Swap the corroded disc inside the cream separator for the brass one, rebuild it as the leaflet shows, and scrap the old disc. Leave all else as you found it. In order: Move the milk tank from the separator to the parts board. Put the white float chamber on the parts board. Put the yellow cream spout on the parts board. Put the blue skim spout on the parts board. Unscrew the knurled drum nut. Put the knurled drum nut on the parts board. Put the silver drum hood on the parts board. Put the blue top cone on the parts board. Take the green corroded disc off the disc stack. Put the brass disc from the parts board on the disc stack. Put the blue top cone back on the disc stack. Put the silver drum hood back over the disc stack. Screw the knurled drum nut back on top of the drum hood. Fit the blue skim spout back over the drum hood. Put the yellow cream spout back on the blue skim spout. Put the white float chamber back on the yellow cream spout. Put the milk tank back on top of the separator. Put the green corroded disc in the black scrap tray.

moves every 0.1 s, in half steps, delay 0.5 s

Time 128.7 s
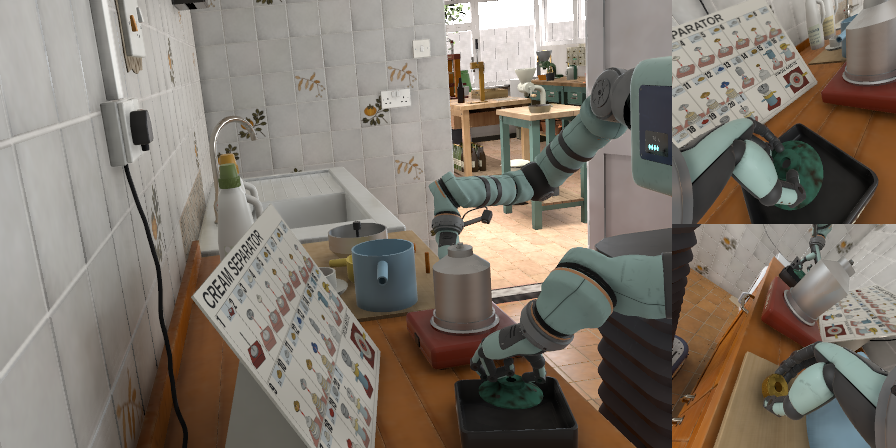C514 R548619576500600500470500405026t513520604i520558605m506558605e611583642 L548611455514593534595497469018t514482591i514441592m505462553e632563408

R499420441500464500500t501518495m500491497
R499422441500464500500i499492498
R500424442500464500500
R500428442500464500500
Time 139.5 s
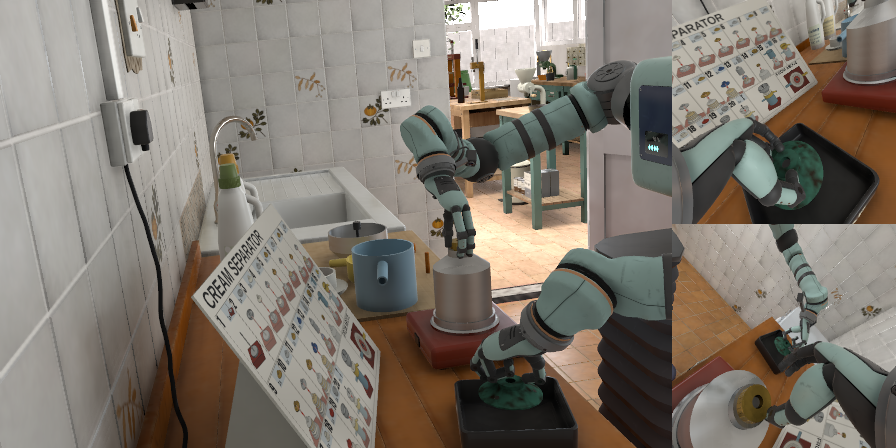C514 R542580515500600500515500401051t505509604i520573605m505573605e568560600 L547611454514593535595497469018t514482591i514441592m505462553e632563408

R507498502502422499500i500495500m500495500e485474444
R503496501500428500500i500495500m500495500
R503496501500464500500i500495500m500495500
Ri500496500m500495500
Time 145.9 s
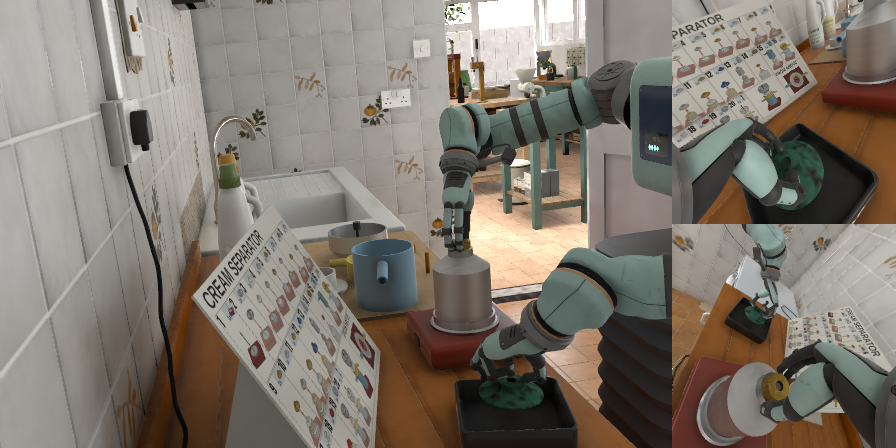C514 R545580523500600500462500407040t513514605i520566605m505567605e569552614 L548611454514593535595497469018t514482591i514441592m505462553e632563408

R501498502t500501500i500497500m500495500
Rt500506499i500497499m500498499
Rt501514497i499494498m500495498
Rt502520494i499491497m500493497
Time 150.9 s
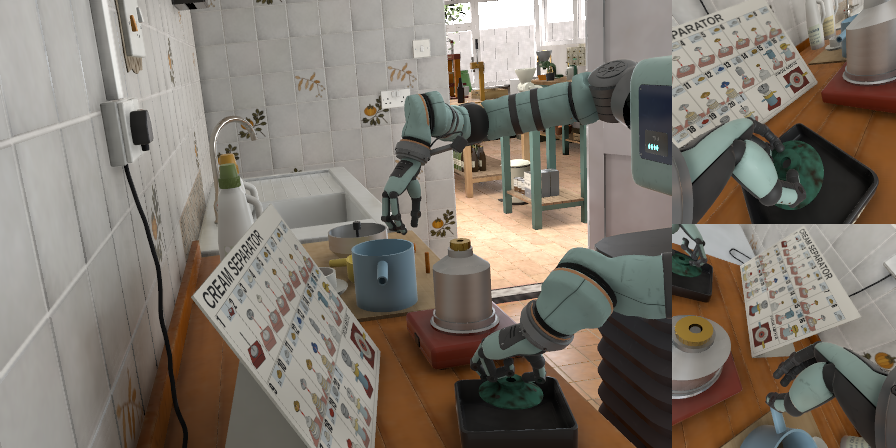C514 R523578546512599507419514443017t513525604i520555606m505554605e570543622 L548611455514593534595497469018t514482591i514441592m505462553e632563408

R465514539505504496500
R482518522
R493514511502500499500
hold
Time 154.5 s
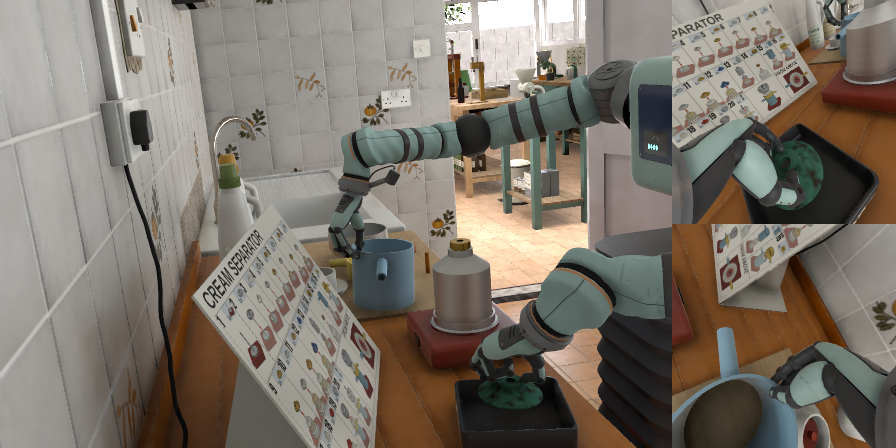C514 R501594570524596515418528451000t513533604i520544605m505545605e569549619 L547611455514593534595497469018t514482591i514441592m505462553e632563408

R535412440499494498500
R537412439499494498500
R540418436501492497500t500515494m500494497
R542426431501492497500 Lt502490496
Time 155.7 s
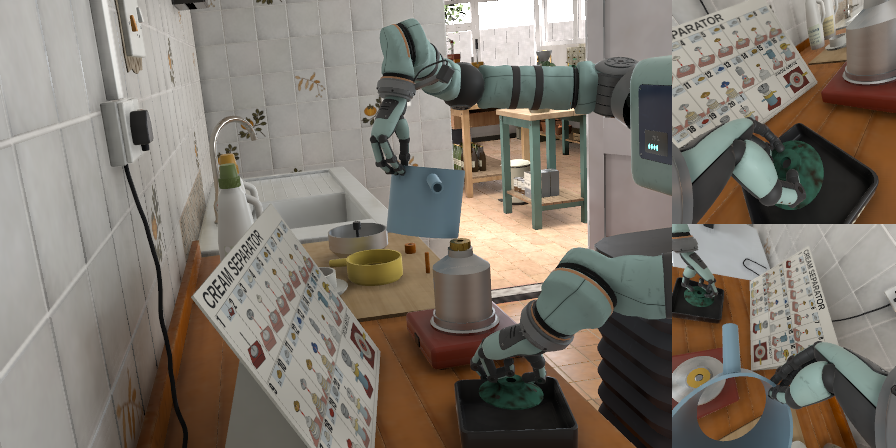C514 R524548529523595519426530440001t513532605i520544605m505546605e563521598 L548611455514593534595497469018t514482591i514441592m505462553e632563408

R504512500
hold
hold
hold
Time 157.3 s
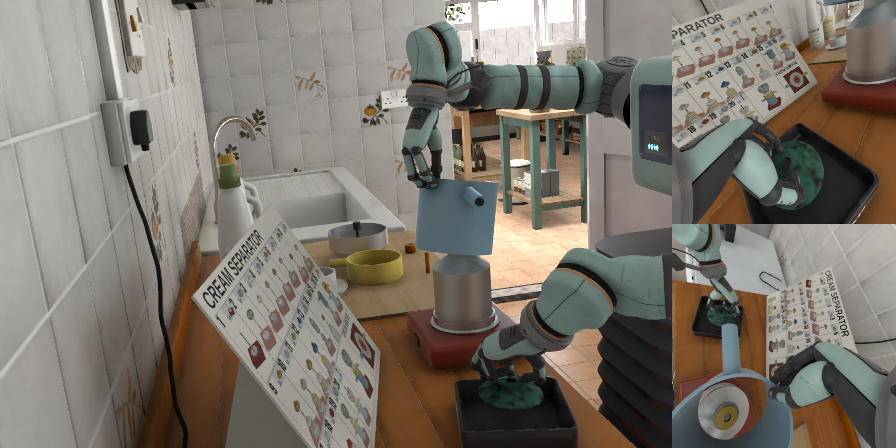C514 R533552512523595521430531435001t513532604i520544605m506546605e562521587 L548611455514593535595497469018t514482591i514441592m505462553e632563408

R499506498518494485500
R500520500513496489500
R501536502507498495500
R502552506
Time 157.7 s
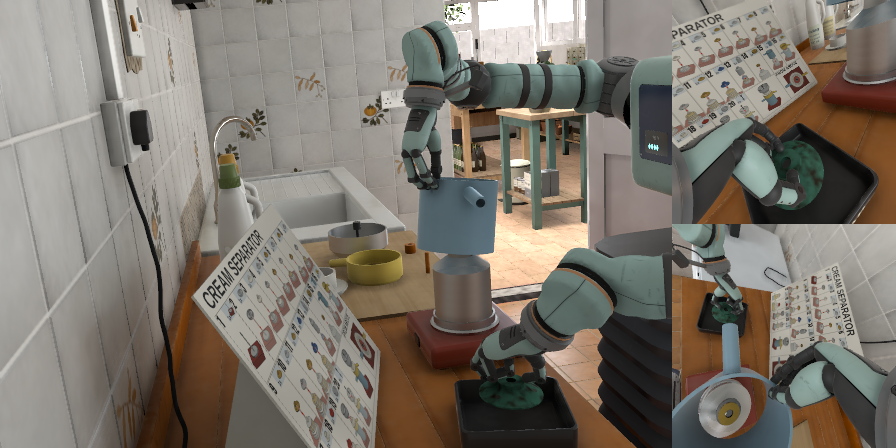C514 R533552512527593526433537436001t513532605i520544605m506546605e563520583 L548611454514593535595497469018t514482591i514441592m505462553e632563408

R502562506
R503566503
R503566503
R503564503
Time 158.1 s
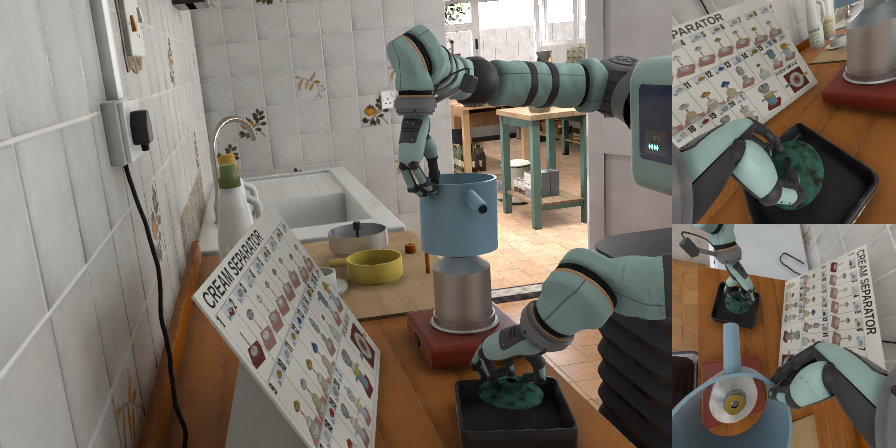C514 R533555511535586538440551439001t513531605i520544605m506546605e564519574 L548611454514593535595497469018t514482591i514441592m505462553e632563408

R503560503
R503548503
R503536503
R503528503
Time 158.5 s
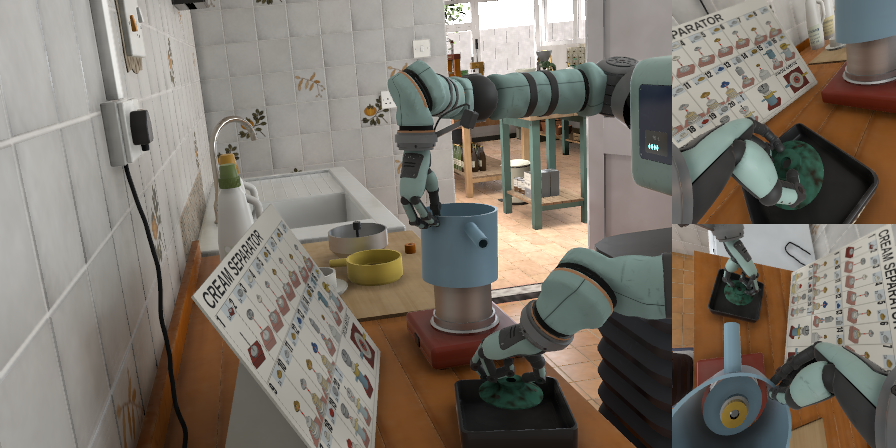C514 R532569512535585539440552439001t513531605i520544605m506546605e564527575 L548611455514593534595497469018t514482591i514441592m505462553e632563408

R503522503
R503510503
hold
hold
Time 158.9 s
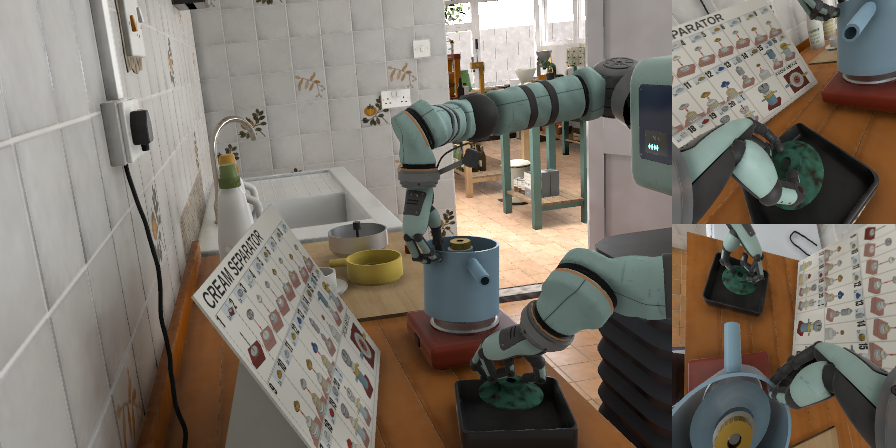C514 R533583512535585539440552439002t513531605i520544605m506546605e564536576 L548611454514593535595497469018t514482591i514441592m505462553e632563408

hold
R503500501t500507498i499498499m500497499
R503504501t499500500i500499500m500499500
Rt500499500i500501500m500501500
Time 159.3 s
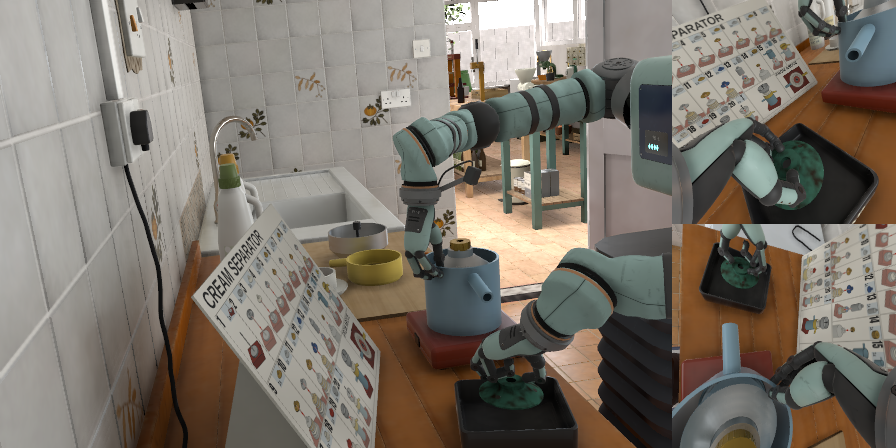C514 R533589512535585539440552439001t513532604i520544605m506546605e564539576 L548611454514593535595497469018t514482591i514441592m505462553e632563408

R503498503t500499499i500502500m500503500
R501494504t500499499i500503500m500504500
R501488504t500498499i500504500m500504500
R501472504t500495500i500507500m500505500
R502456506t500497500i500505500
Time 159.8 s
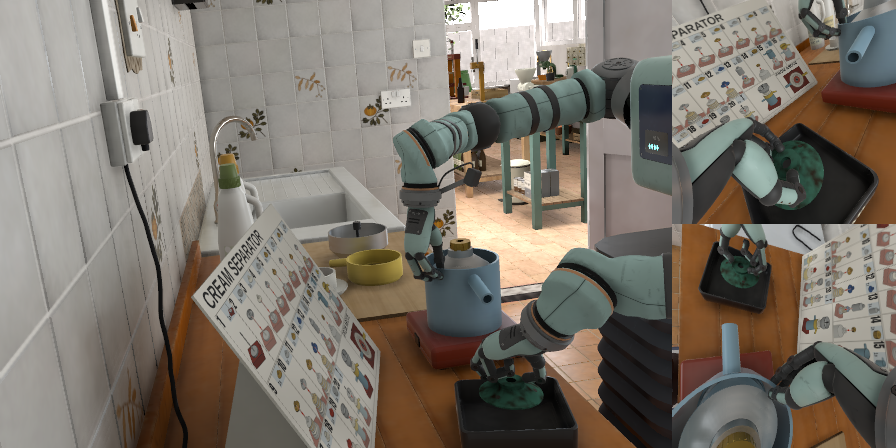C514 R533589511535585539440552439002t513530605i520544605m506545605e564540575 L548611454514593535595497469018t514482591i514441592m505462553e632563408

R501450519498496501500t500497501i500505501m500504501e495484515
R496454536496492501500i500503501
R490466564494486500500t500499500
R484480587492478501500m500501500
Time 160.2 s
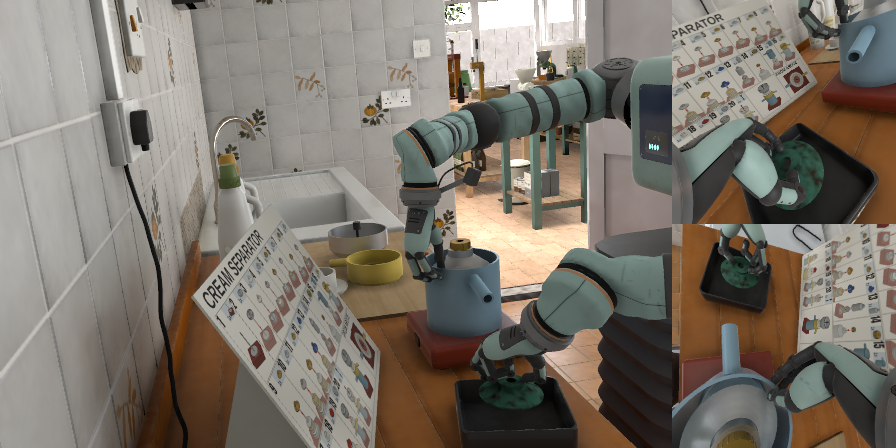C514 R533589512535585539441552439007t513528604i520547605m506549605e564539575 L548611454514593535595497469018t514482591i514441592m505462553e632563408

R481496601491474504500
R480506606491474504500
R480516606490476502500
R481524603490474502500
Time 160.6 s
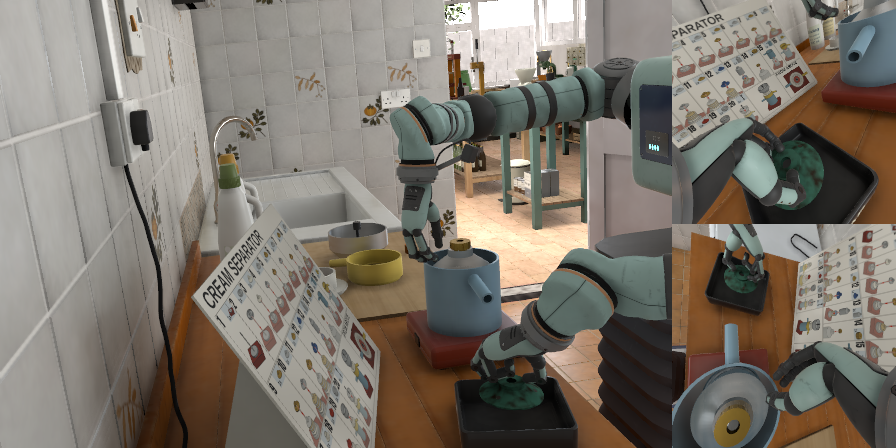C514 R532580515533586539442551436016t513525605i520553605m506553605e563535580 L548611454514593535595497469018t514482591i514441592m505462553e632563408

R481530601493474503500
R480534600493476503500
R480536600491476504500e532544556
R481536601491474504500
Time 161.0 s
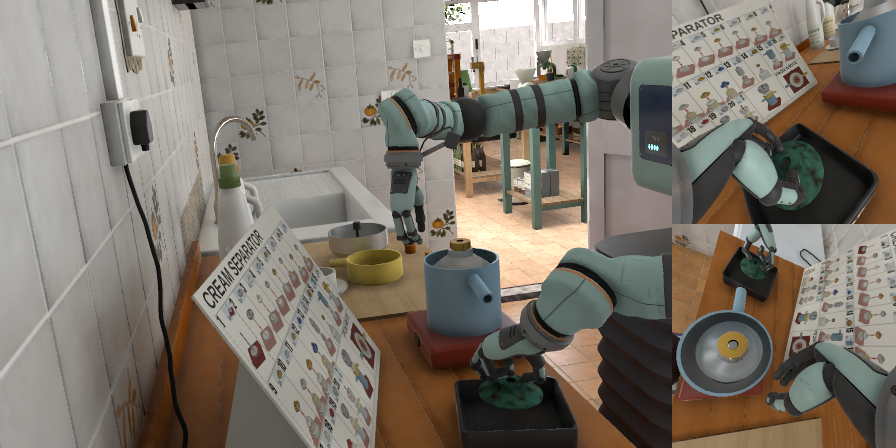C514 R527578536524589538454545424017t513524604i520553605m506554605e563539600 L548611455514593535595497469018t514482591i514441592m505462553e632563408

R481536601493474503500
R480536600493476503500
R480536600491476504500
R482536599491476504500
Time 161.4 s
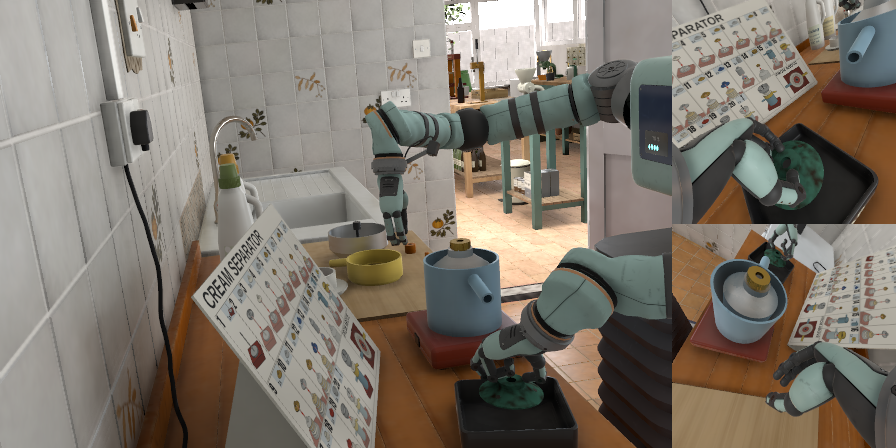C514 R522585558516592535468538413017t513524604i520553605m506554605e568547617 L548611455514593535595497469018t514482591i514441592m505462553e632563408

R481534593493476503500
R484530581493478505500
R491528557495486504500
R497526531499492503500
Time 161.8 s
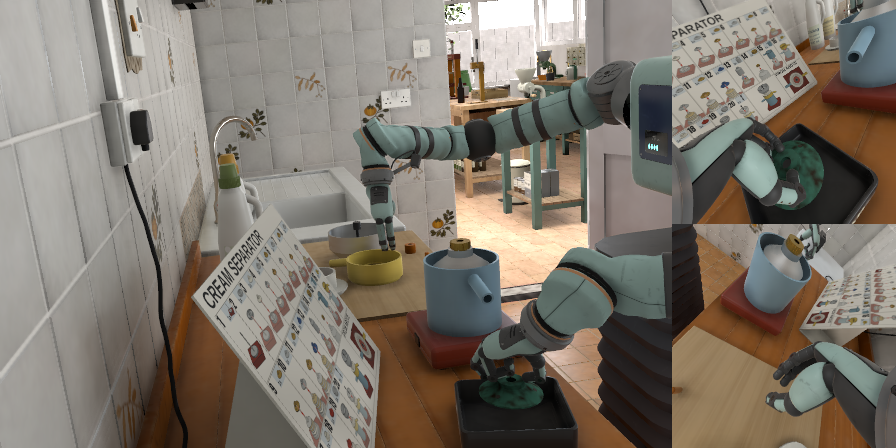C514 R517594580507595530485531406017t513524604i520553605m506554605e575554628 L548611455514593535595497469018t514482591i514441592m505462553e632563408

R500516513
R501502502
R502496499500500500500
hold
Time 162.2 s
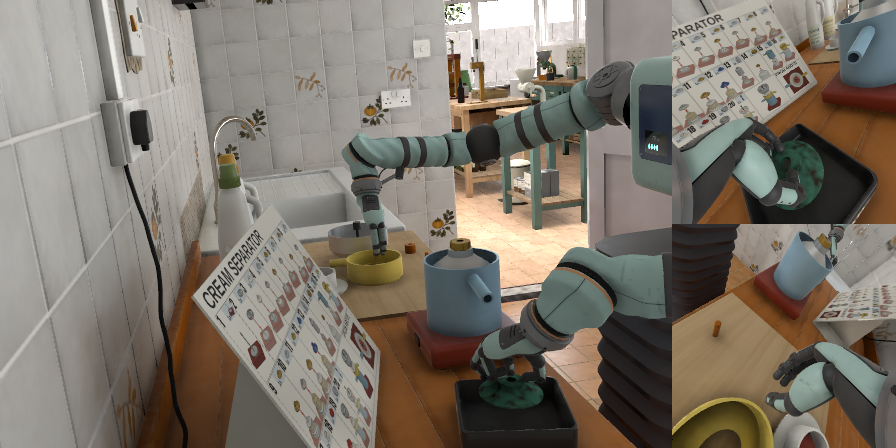C514 R513602600500597524501524403017t513524604i520553605m506554605e579557631 L548611455514593534595497469018t514482591i514441592m505462553e632563408

hold
hold
hold
R501496497
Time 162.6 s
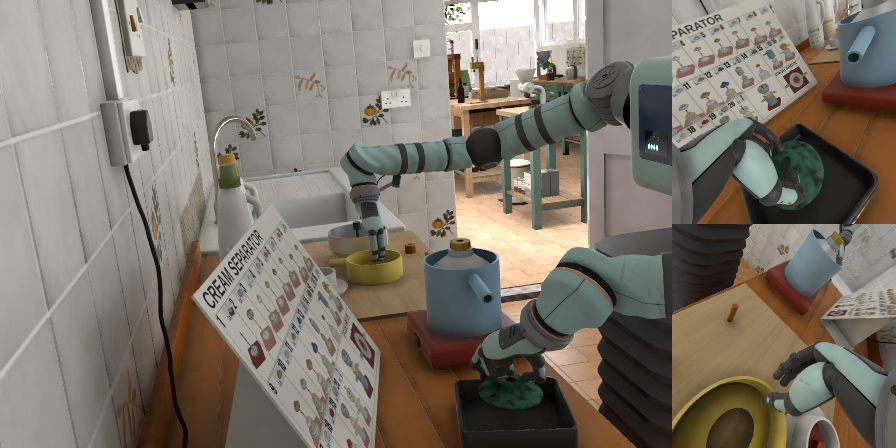C514 R512606604499597523504523403017t513524604i520553605m506554605e579558631 L548611455514593534595497469018t514482591i514441592m505462553e632563408

hold
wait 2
R502518499
R502536499t500503500i500497500m500497500
R502540499t500505500i500495500m500495500
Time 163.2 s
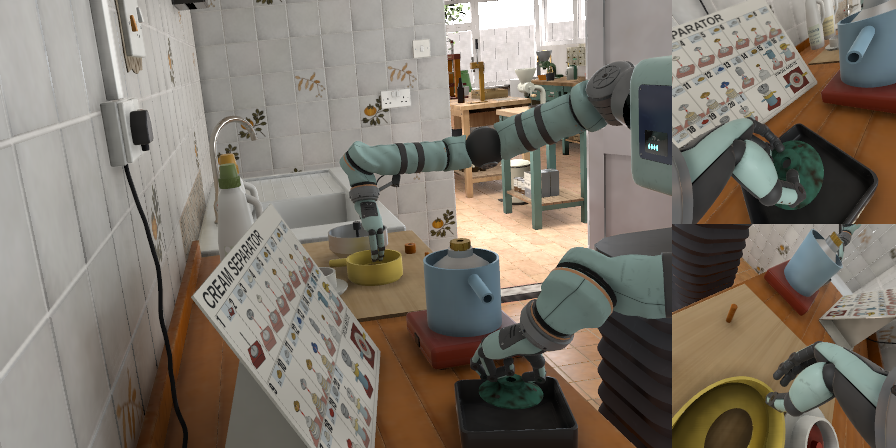C514 R512606603499597523504523403017t513524604i520553605m506554605e579558631 L548611455514593534595497469018t514482591i514441592m505462553e632563408

R502534499i500495500m500495500 Lt500490496
R503520501t500504500i500494500m500494500
R503504501t500504500i500494500m500494500
R503498501t500504500i500494500m500494500
Rt500504500i500495499m500495499
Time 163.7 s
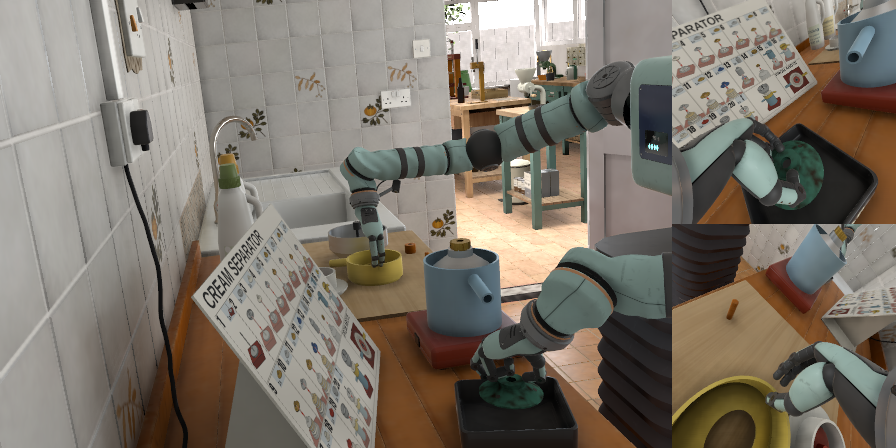C514 R512611603499597523505523403016t513525604i520553605m506554605e579560629 L548611455514593534595497469018t514482591i514441592m505462553e632563408

Rt500502500i500497499m500499499
Rt500505498i499497498m499497498
Rt501511496i498495498m499496498
Rt502514494i498494497m499494497
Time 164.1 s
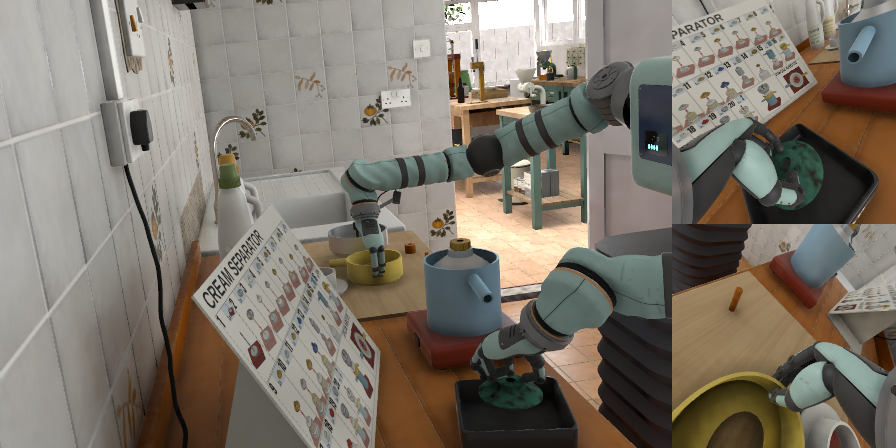C514 R511616603499597523504523403005t513530604i520547606m506547606e579562628 L548611455514593534595497469018t514482591i514441592m505462553e632563408

hold
Ri498493497m500494497
R504494499
R505480496t501512496
R505466490500502500500
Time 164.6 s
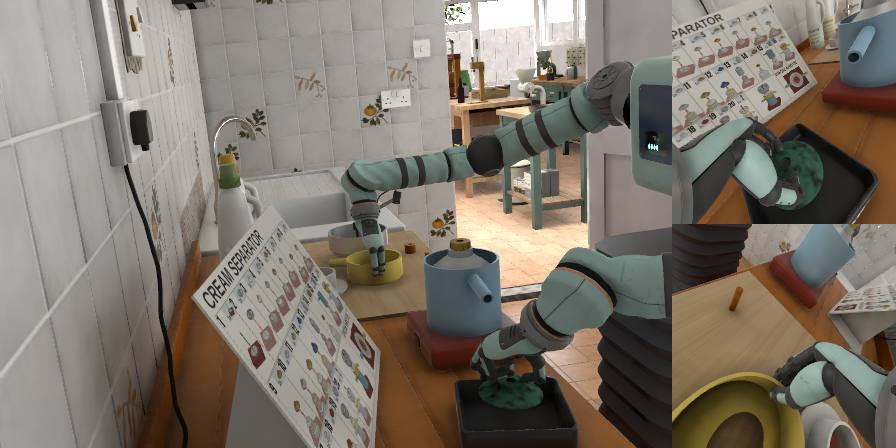C514 R511616603499597523504523403000t513532604i520543605m505544605e579562628 L548611455514593534595497469018t514482591i514441592m505462553e632563408

R508458471500508500500
R515454449502512499500t501514495i499495498
R520448433502516499500
R522442421500520500500
R523438414500520500500
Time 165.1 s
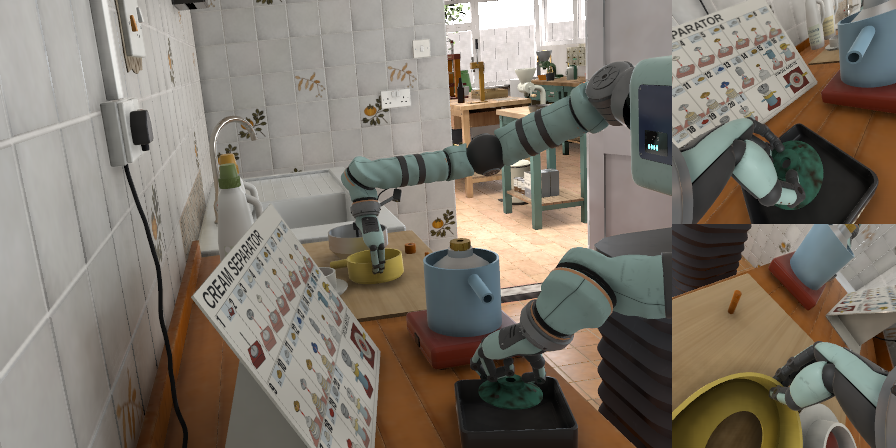C514 R512613603499597523504523403000t513532604i519543605m506544605e579562628 L548611455514593534595497469018t514482591i514441592m505462553e632563408

R523438412502520499500
R521440415502520499500
R521440415500520500500
R524438416500520500500
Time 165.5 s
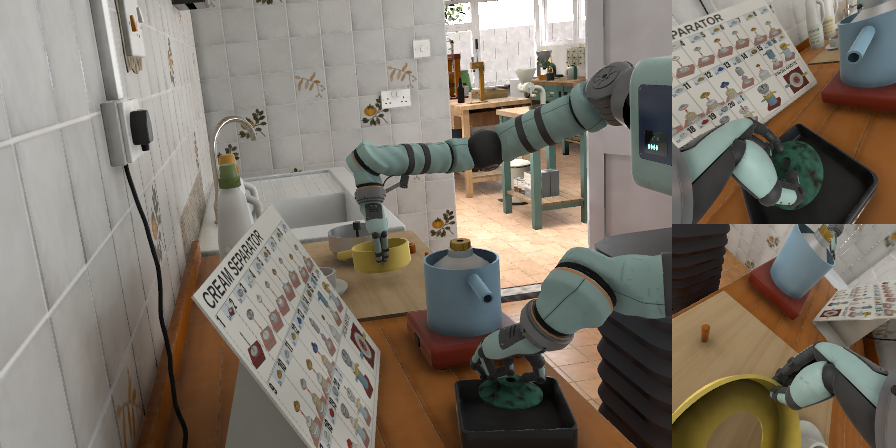C514 R515604591501597524494524403000t512532604i519543605m506544605e580560631 L548611455514593534595497469018t514482591i514441592m505462553e632563408

R524438416502522499500
R524440416502522499500
R523440414500520500500
R523442414500520500500e472466442
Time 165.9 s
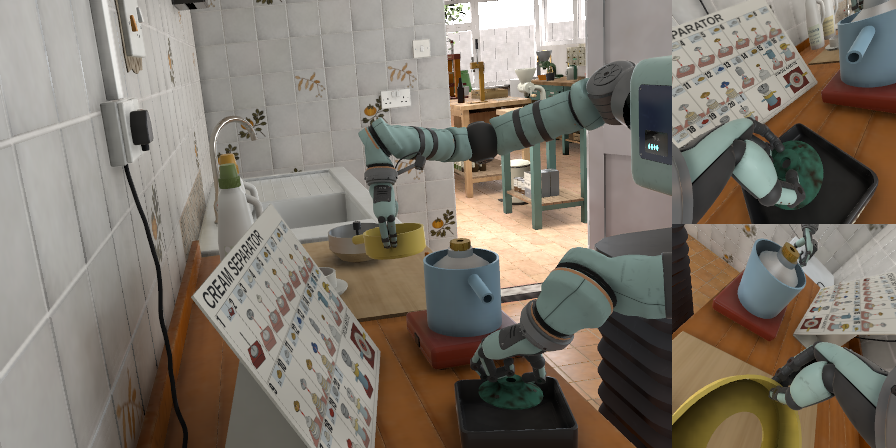C514 R519591572505597524479525405000t512532604i519543605m506544605e576555628 L548611455514593534595497469018t514482591i514441592m505462553e632563408

R523446414502522499500
R524454410502522499500
R525464407500524500500
R527478407500524500500
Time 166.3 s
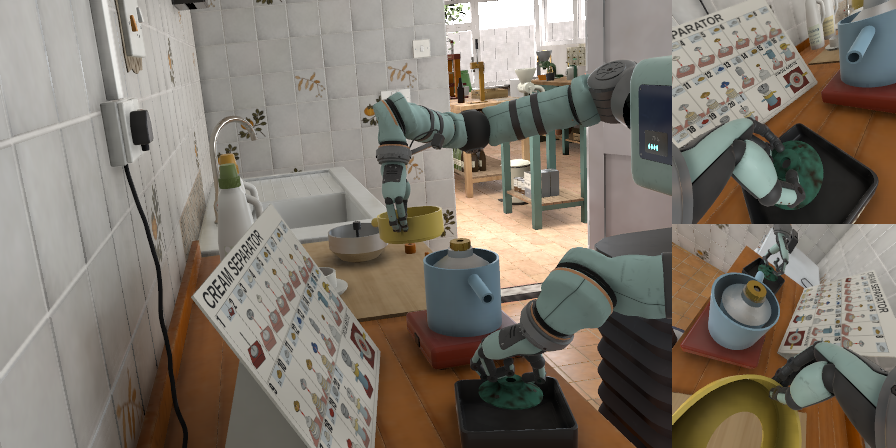C514 R524578553509597525465526410000t512532604i519543605m506544605e570547621 L548611455514593534595497469018t514482591i514441592m505462553e632563408

R524488412502522499500
R521494426503518501500
R517500444501514502500
R511508468498508501500
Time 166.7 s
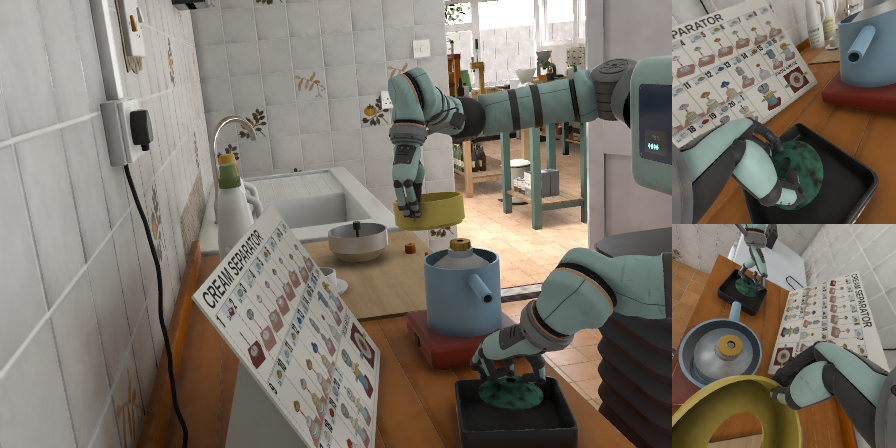C514 R528568532513596524450527418000t512532604i519543605m506544605e564539608 L548611455514593534595497469018t514482591i514441592m505462553e632563408

R508514486498504501500
R504510499
hold
Rt503514495i499496499m499493497
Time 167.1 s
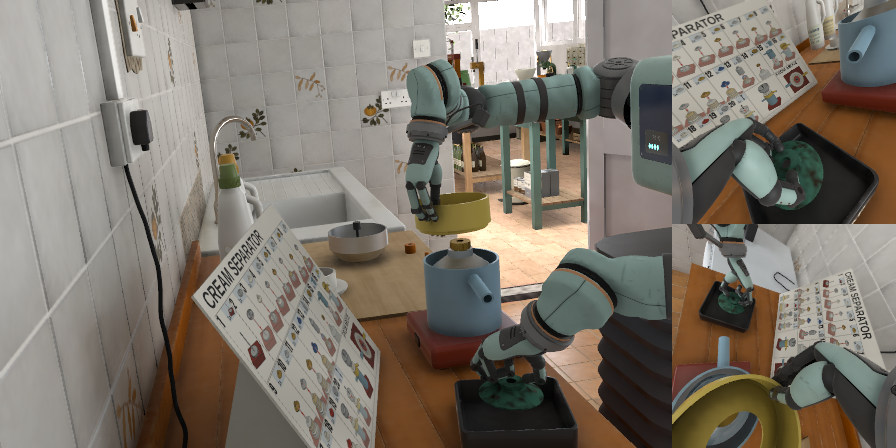C514 R533566514517596523438529427000t512532604i519543605m506544605e562532592 L548611454514593535595497469018t514482591i514441592m505462553e632563408

hold
hold
hold
Lt502490495i501510496
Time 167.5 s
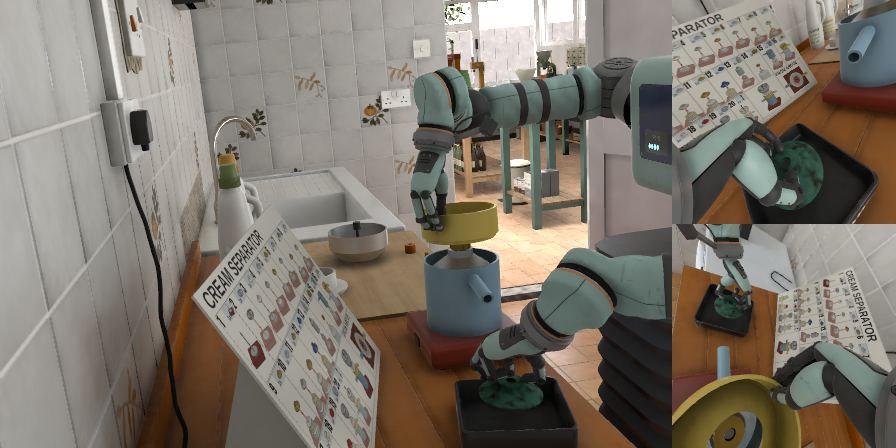C514 R534569510517596522436528429000t512532604i519543605m506544605e562533588 L548611455514593534595497469018t514482591i514441592m505462553e632563408

R502496506
hold
hold
hold
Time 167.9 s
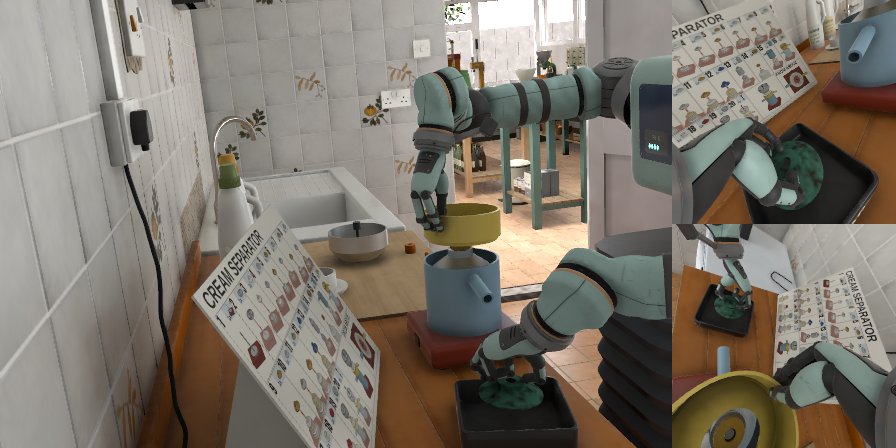C514 R534569510517596522436528428000t513532604i520544606m506544606e562533588 L548611454514593535595497469018t514482591i514441592m505462553e632563408

R503500503503498497500
R503502503507494495500
R501506502507490497500t500514495i499494498m498493496
R501512502507490497500
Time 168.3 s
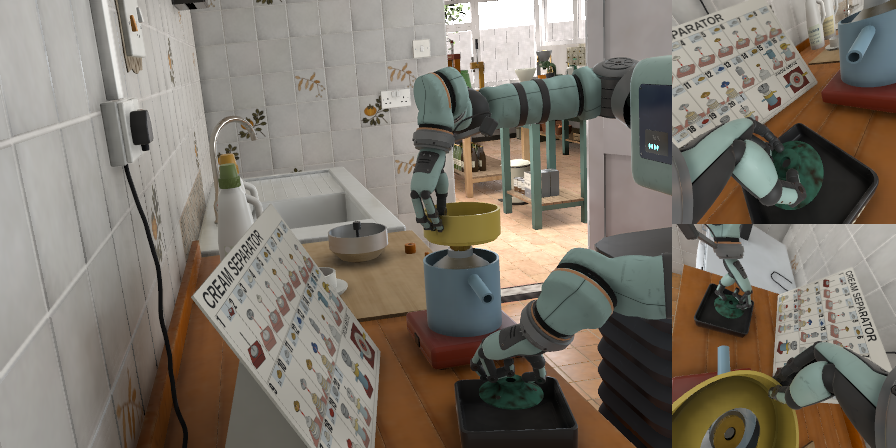C514 R534569511517596522436528428000t514532604i520544606m506544606e562534588 L548611455514593535595497469018t515482591i514441592m505462553e632563408

R503518503507494497500
R503524503
R503526503
R501526504
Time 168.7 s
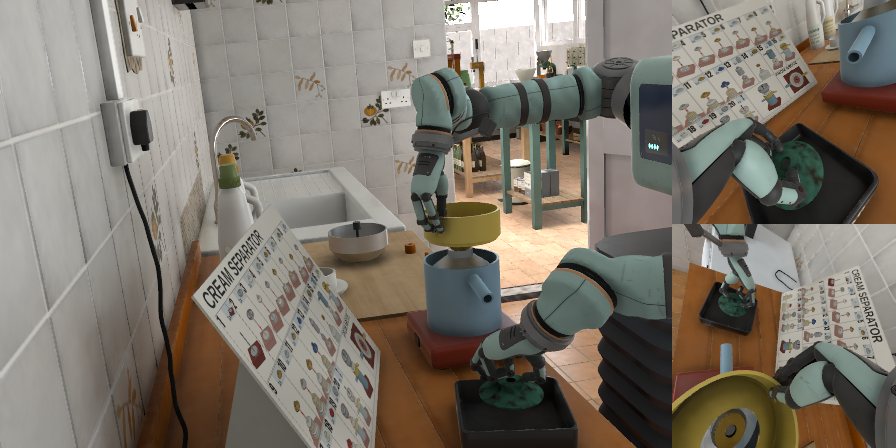C514 R534570511518595525439531427000t514532604i520544606m506544606e562533587 L548611454514593535595497469018t515482591i514441592m505462553e632563408

R501524504e504526499
R503518503i499495498m501494497
R503510503
hold
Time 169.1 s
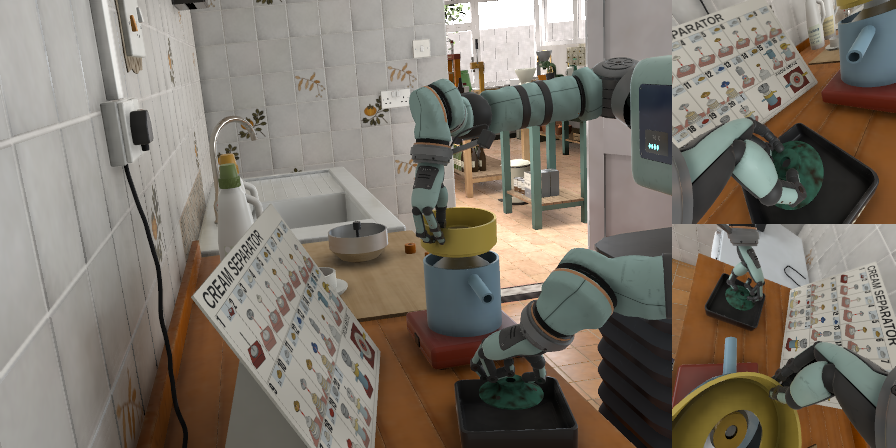C514 R534575511518594530442535426000t512532604i520543606m504543605e562535585 L548611454514593535595497469018t515482591i514441592m505462553e632563408

hold
Lt500490496i502511495
hold
R503492503496500501500
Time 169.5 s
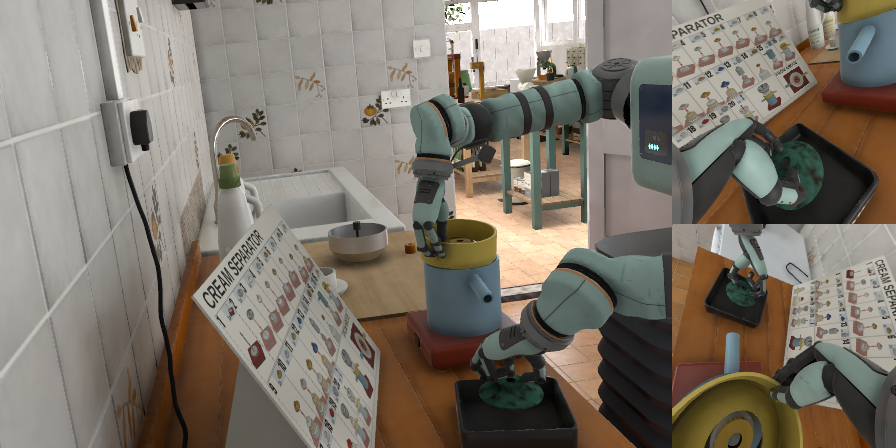C514 R534580511518594530442535426000t513532604i520543606m505543605e563540585 L548611455514593535595497469018t515482591i514441592m505462553e632563408

R503488503494500502500
R503488503493500503500
R505488502493500503500
R505490502493500503500
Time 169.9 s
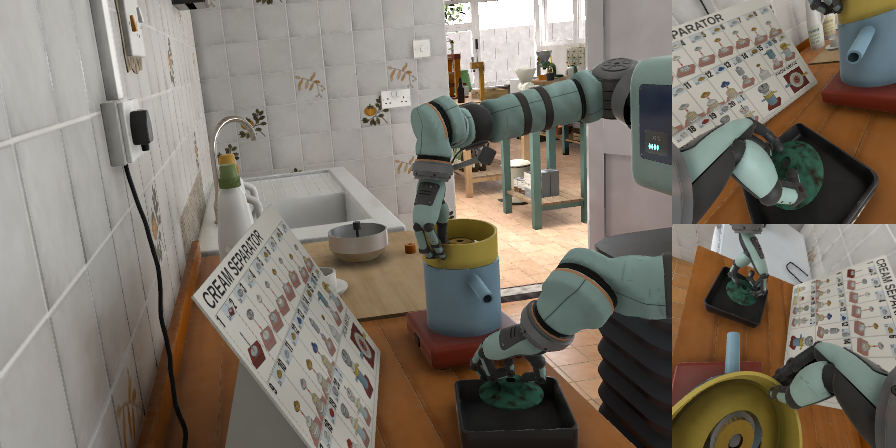C514 R534581511518594530442535426000t513532604i520543606m506543605e563540585 L548611454514593535595497469018t515482591i514441592m505462553e632563408

R503494501494500502500
R503502501
R503510503
hold
